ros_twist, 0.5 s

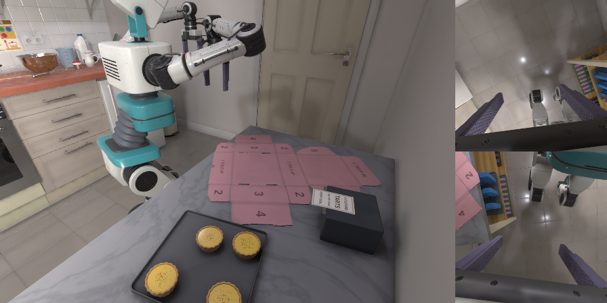R 342 -147 976, 0 0 -100, 0 100 0, 128. L 416 145 1040, 0 0 -100, 0 -100 0, 128. Base. Camera -335 -1008 1242, 57 65 -50, 75 -66 -1

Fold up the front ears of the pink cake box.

right_twist: {linear: {x: -0.001, y: -0.001, z: 0.000}, angular: {x: 0.00, y: 0.00, z: 0.00}}
right_gripper: {position: 0.128}
left_twist: {linear: {x: 0.001, y: -0.001, z: 0.000}, angular: {x: 0.00, y: 0.00, z: 0.00}}
left_gripper: {position: 0.128}
cmd_vel: {linear: {x: 0.034, y: -0.003}, angular: {z: -0.322}}
